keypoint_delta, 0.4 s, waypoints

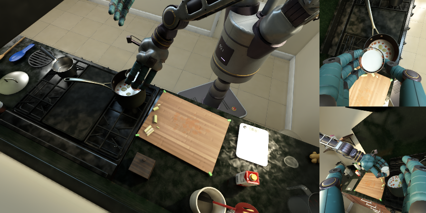R -93 450 783, 5 12 -99, -90 44 0, 202, tips 0 -119 232, 37 116 235, 0 116 235, -37 116 235. L -99 668 545, -48 88 -5, 13 13 98, 68, tips 0 46 231, 37 -44 234, 0 -51 234, -37 -37 234. Camera 1858, 2 87 49, 100 -2 0

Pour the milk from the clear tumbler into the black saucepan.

R500500500500500500500500500 L480491482532513483501505522t500479494i500512498m500511498r500509497
